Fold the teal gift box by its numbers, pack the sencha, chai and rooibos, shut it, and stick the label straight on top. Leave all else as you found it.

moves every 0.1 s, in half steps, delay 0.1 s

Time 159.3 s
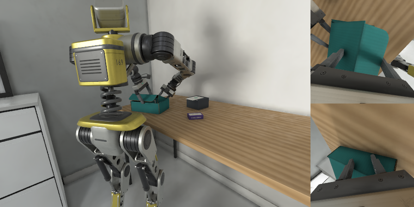C515 R506568536436577497571558460050e548504469 L485553503537592515452532418105e398493522

L511500521496500502500
L507500514
hold
hold
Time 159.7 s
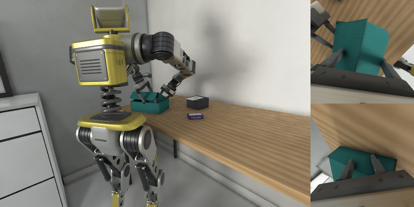C515 R507568536436577497571558460050e548504469 L486552506537592515452533418107e399492522

L500506500
hold
R500500500500500500500 L500500500500500500500
hold
hold
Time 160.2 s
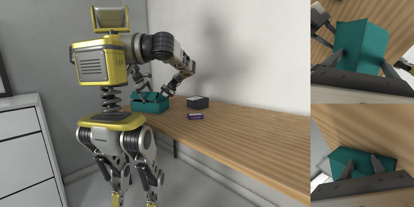C515 R506568536436577497571558460050e548504469 L487552506537591516453533418106e399492522

hold
hold
L503502505495500503500
L506502512491500505500
L510504519492500506500
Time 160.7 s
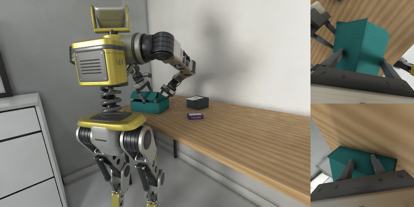C515 R507568536436577497571558460050e548504469 L487552506537592514452532418107e399492522

L511508521490500507500
L511510521488500506500
L511512521486500507500
L511514521483500511500
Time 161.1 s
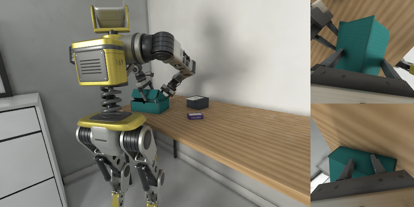C515 R507568536436577497571558460050e548504469 L489552511534594510451526417107e401491523

L510516519483500511500
L507516514484500508500
L506516511488500506500
L504514507491500505500
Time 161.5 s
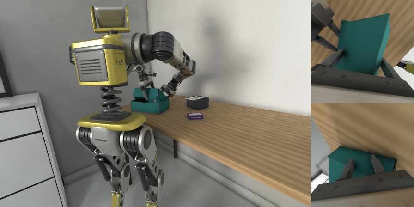C515 R507568536436577498571558459050e548504469 L492553515529596501450516415107e405492523

L502510504
hold
hold
L497508499496500505500
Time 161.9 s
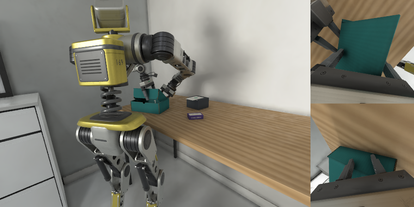C515 R507568536436577497571558460050e548504469 L492554516528596499450513415107e406492523

L496510497494500505500
L495512494493500504500
L494514492491500505500
L492514489490500507500
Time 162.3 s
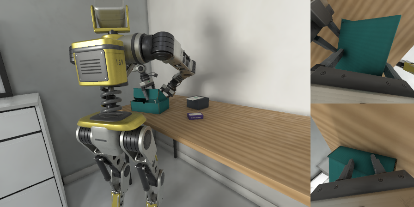C515 R507568536436577497571558460050e548504469 L492554516527596498450512414107e406492523

L491516487489500508500
L490514485487500509500
L492510484489500508503
L486508478
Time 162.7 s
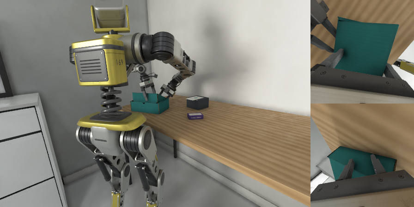C515 R506568536436577497571558460050e548504469 L491555514524597493449506414107e406493522

L482506469
L475508457498500501500e482498500
L470510448505500497500
L469516449511500494500
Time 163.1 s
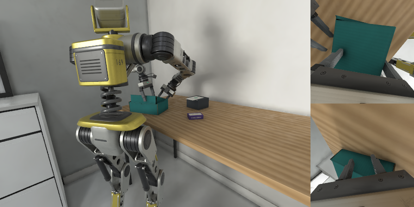C515 R507568536436577497571558460050e548504469 L488556508523597492449505414110e404493522

L471520454510500493500
L482522471507500496500
L494520488504500498500
L497516495
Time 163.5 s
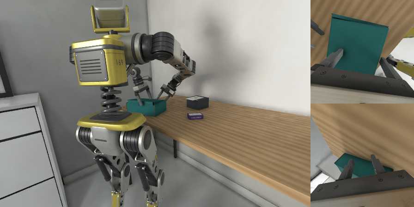C515 R506568536436577497571558460050e548504469 L482559500528596500450515415110e399495522

L499510498
hold
hold
hold
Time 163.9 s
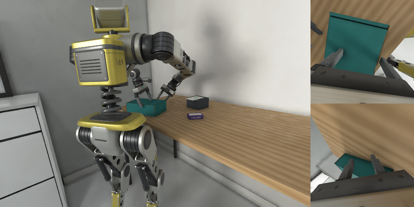C515 R507568536436577497571558460050e548504469 L482561499529596501450516415110e399496522

L503504505
L507504514
L516502526
L520502535
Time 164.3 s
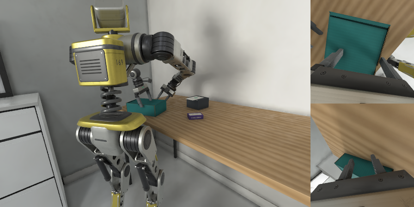C515 R506568536436577497571558460050e548504469 L483561500529596501450516415110e399496522

L522504538
L522504538
L518504531
L514506522
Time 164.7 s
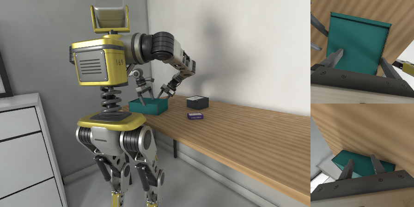C515 R506568536436577497571558460050e548504469 L487561507529596501450515415110e402496522

L506508512
L502510504
hold
hold
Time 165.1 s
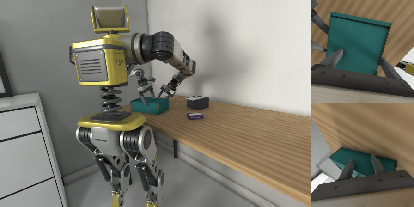C515 R506568536436577497571558460050e548504469 L489561510529596501450516415110e403496522

R521458496 L485468506499500503496
R540416490500498496497 L470430516498500505470e472450508
R550410479508490480500 L460426539499498512500
R547430464512482467500 L451446566500498518469
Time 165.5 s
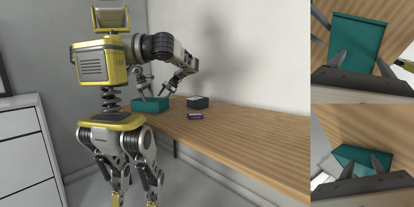C515 R511559535437578497572557460047e554499467 L486554512527596501450515415080e400491523

R543456462515478456500 L449464583500498522500
R536476461517476450497 L450474589500498525468
R532484461517474450500e523444483 L450478589500498525500
R532484463515474451500 L453480583500498522500
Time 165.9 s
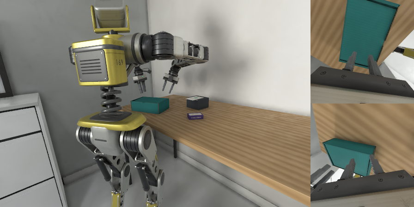C515 R520548527465594499592534478044e564486460 L475545529512599501450507414019e397483523

R531482464517476450500 L470486552
R531482464517476450495 L491496518502500504500
R531484464517474450500 L499500503
R532488465517474450500
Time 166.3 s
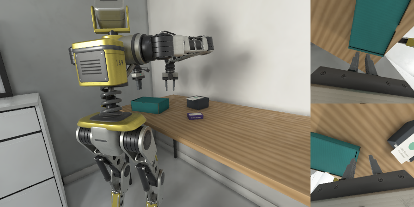C515 R527544518502600509600498499039e568475456 L468542541502600501450502414018e397481523

R532490465517476450500
R530494466517476450496
R528496467517476450500
R528496467517476450500e489486510
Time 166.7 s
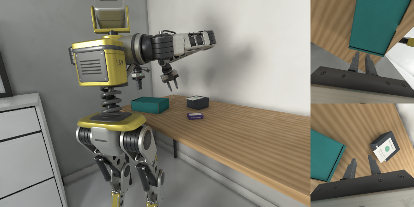C515 R534542511535590526590460515035e569470454 L468542541501600502450502414018e397481523

R527496466517474450500
R525496466517474450496
R526498468517476450500
R524500472517478450500
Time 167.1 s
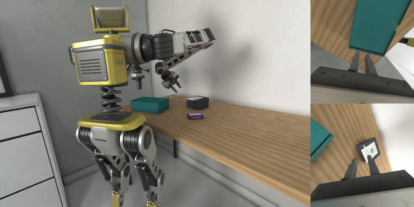C515 R540541503559567546565427523031e567469456 L468542541501600502450502414018e397480523

R522518482516484458500
R520534492515488468500
R514530497509492479500
R508518498505496488500
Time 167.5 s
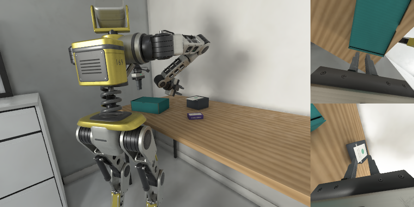C515 R545544499569540561535409520031e562476462 L468542541501600502450502414018e397480523

R504510498502500495500e503518501
R502504499501500497500e507516492
Re504508495
hold
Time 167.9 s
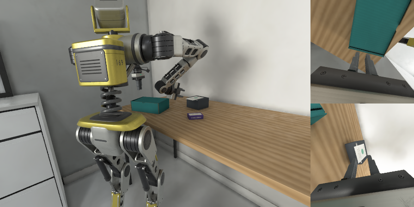C515 R546547498570534563530406518031e562480463 L468542541501600502450502414018e397480523

hold
hold
R516532510504500491500e506546490
R531560520510500484495e509584479
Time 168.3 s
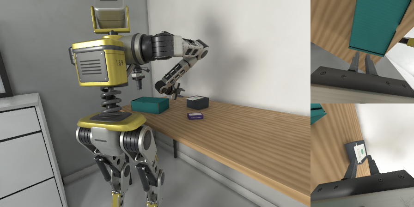C515 R546547498570534563529406518031e562480463 L468542541501600502450502414018e397481523

R538560521510500484500e509574477
R535542520507500487496e509550477
R537524523503500494500e516528474
R540512524502500499496e523510470
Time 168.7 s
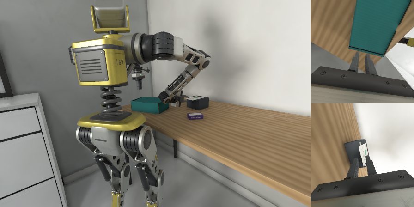C515 R553558503573522565518402512022e564495459 L468542541501600502450502414018e397480523

R535504520e520502474
R525502514e513500482
R514502509
hold
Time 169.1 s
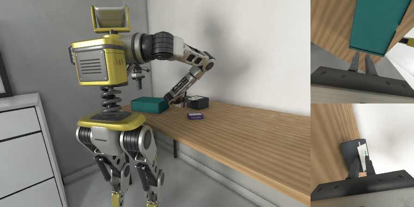C515 R561560507573521565518402511018e567497453 L468542541501600502450502414018e397480523

hold
R499500498500500500482
hold
hold
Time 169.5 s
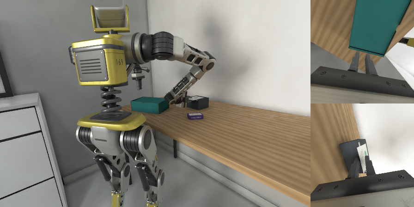C515 R562560508573521565518402511010e568497453 L468542541501600502450502414018e397480523

hold
hold
hold
R499498498
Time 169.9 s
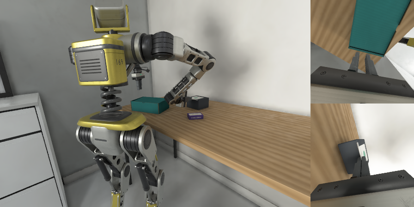C515 R562559508574519565517402510000e568497453 L468542541501600502450502414018e397480523

R499488498e514496484
R500476500e517496477
R500466500e518494475
R501456502e521490471
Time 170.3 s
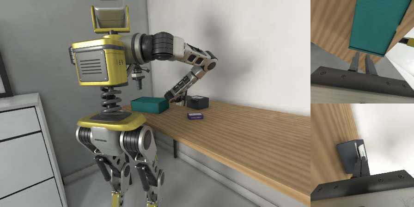C515 R562557507573521565518402511000e570496450 L468542541501600502450502414018e397480523

R498448501e522490468
R481436494500496500500e520496465
R460432487500494500500e515502472
R434454490500486500500e498506501
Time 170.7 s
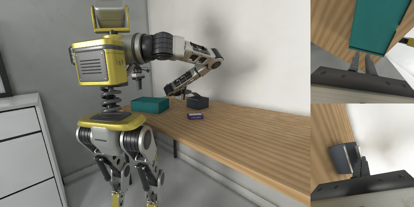C515 R560545507572521566518402511000e574494443 L468542541501600502450502414018e397480523

R413478498502478499500e486518521
R404496503502472499500e477530525
R403506504500470500500e474538523
R402508502500470500500e472552512
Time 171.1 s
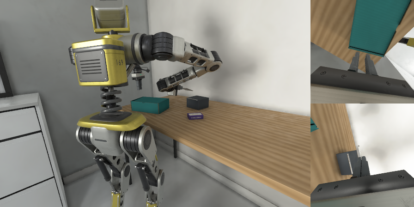C515 R542538506562521576516402514000e572498446 L468542541501600502450502414018e397480523

R402508502500472500500e471558509
R403508505502474499500e464556514
R402510511502478499500e457558518
R405510516500484500500e446566513
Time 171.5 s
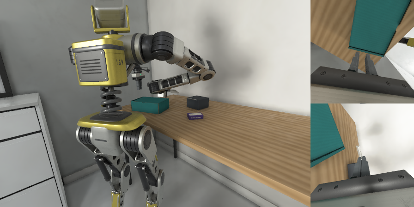C515 R521540507544521587513402517000e565510449 L468542541501600502450502414018e397480523

R408508519500490500500e437572506
R411510524500494500500e427576502
R413510527e419574500
R421508526e421562496
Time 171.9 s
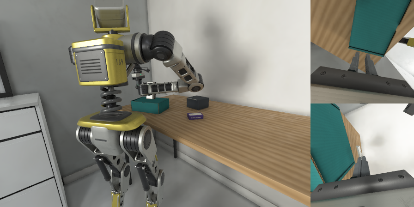C515 R500542511537521591511402518000e551526451 L468542541501600502450502414018e397480523

R433506519e431548493
R455506512e453528495
R475504508
R488502504
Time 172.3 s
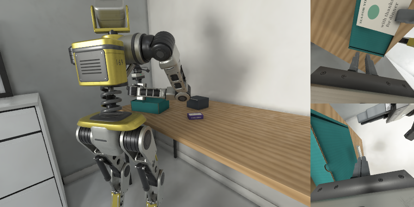C515 R486544516537521591511402518000e536536450 L468542541501600502450502414018e397480523

R494502501e494508492
Re495508491
hold
hold
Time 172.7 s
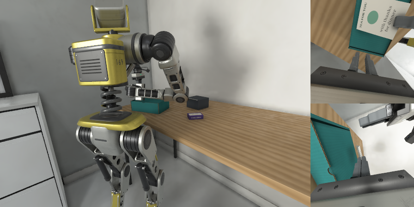C515 R484544516536521591511402518000e534538449 L468542541501600502450502414018e397480523

R500516500 L541510488500504500500
R499534498498502501500 L581520474500508500500
R499540494493502504500 L593528454e588514499
R495536491489500508500 L582534441e576512494
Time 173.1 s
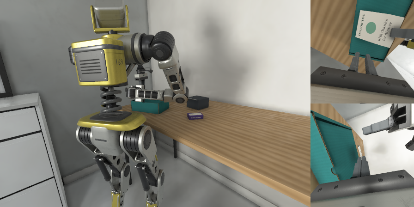C515 R484548516537521590512402518000e533539448 L477544538501600502447502415018e406482524

R493532490485500510500 L559540453
R494528489484500508500 L536546474
R495516494 L517546489502500499500
L504540495504500498500
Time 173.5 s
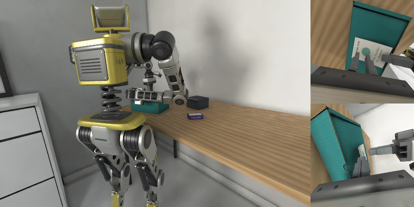C515 R483555514536533588518406528000e532540446 L491553528501600502447502415018e419486522

L500532500504500495500
L498526501506500495500
R500498500501500502500 L498520501
R500496500501500502512 L499518503501500502500
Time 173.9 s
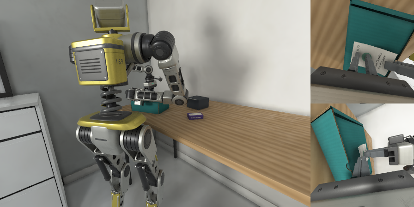C515 R482556514535534587518406529000e532540445 L491559528504600505447506415019e419489522

R501494502 L499516503492500506500
R499496498 L499514503485500510500
R495498491 L498512501488500506500
R493498479 L498514501495500503500
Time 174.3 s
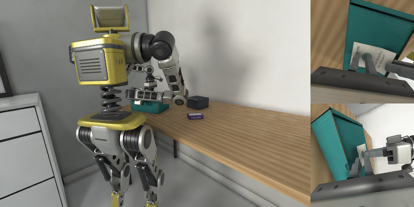C515 R482555514535534587519406529012e532540445 L491559528500600500447500415018e421490521

R496496466e498518479
R506494456e504524460
R536488452e524522438
R565482452e554504436 L498512501
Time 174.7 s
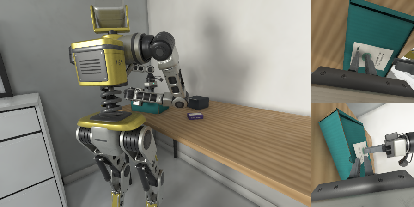C515 R482554506535534587519406529012e532544440 L491559528499600498447498415018e422491521

R591476462e582480446 L497496499504500498500e493488504
R606474474e601458452 L494482492507500496500
R612474482e605442450 L478474466505500497500
R606474487e594436451 L463482443
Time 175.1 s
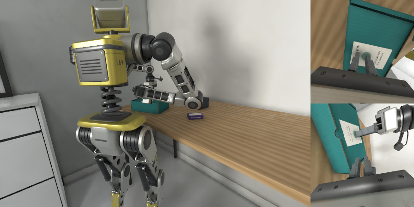C515 R500549498535534587519406529012e549540427 L491558527501600501447501415018e420488522

R565484495 L465500446498500501500
R522494500 L476518463496500502500
L488528481493500504500
L496528493493500504500
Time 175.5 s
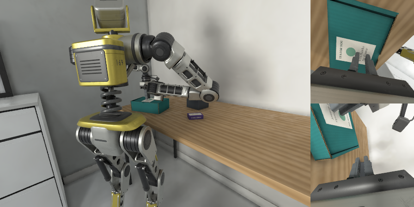C515 R515545496535534587519406529012e562531420 L484557516500600501447501415018e413488523

L499518498495500503500
L500514500498500501500
L500514500509500495500
L500514500516500492500
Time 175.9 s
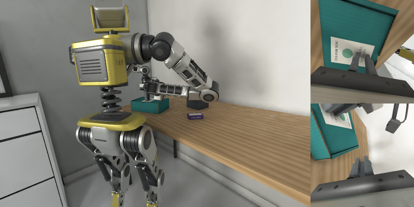C515 R515545496535534587519406529012e562531420 L484560516499600498447498415018e414490523

L500514500510500493500
hold
L500514500500500500500
hold
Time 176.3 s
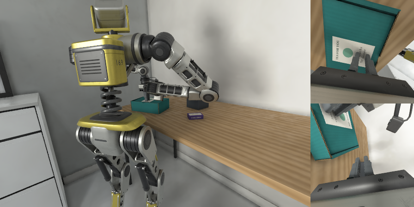C515 R515545496535534587519406529012e562531420 L484560516504600506447507415018e412489523

hold
R523490509500500500519 L488468504499500498503
R547478516500500500538 L474426511496500497516
R557470518 L449418527495500494500e428452504
R551472516 L420440537490502494513
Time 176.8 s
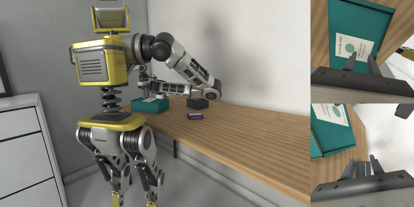C515 R520543498535534587519406529050e566527419 L481552517505600504447506415034e408485523

R531484508 L405456543486502491500
L403464544486500491513
R500500500 L403464544488500490500
L410466540489500492500
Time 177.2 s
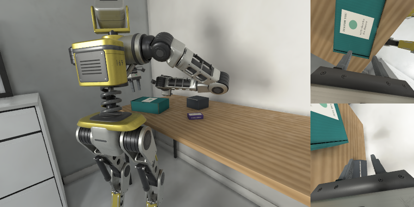C515 R527539500535534587519406529050e571521416 L461541526511599496447502415060e384481521

L443480525492500497500
hold
L500502500500500500500
hold
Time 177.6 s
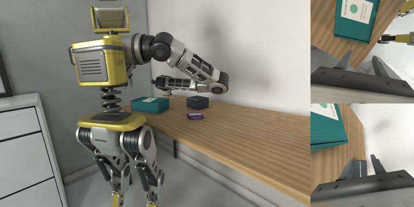C515 R527539500535534587519406529050e571521417 L449536531514598490447499415060e372480516

hold
hold
hold
hold
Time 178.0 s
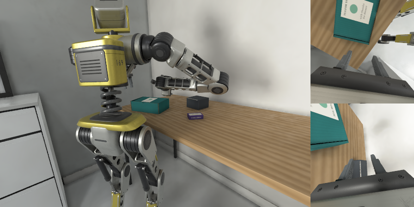C515 R527539500535534587519406529050e571521417 L449537531515598490447500415060e372480516

hold
hold
hold
hold
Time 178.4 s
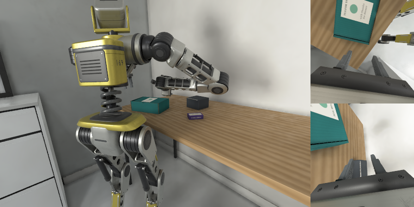C515 R527539500535534587519406529050e571521417 L449537531515598490447500415060e372480516

hold
hold
hold
hold
